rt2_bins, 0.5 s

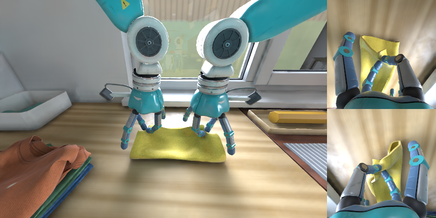R 414 -112 59, 4 -7 -100, -55 83 -8, 2, tips 0 -9 120, 75 0 122, 0 7 119, -75 0 122. L 424 47 63, 5 8 -100, 60 80 9, 2, tips 0 9 120, 75 0 122, 0 -6 119, -75 0 121. Base. Head 0 30. Camera 168 0 275, 87 0 -50, 0 -100 0

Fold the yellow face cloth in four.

0 130 128 154 131 125 126 255 128 128 128 128 128 128 128 128 128 128 128 128 129 129 155 124 125 130 255 128 128 128 128 128 128 128 128 128 128 128 128 128 128 128 128 128
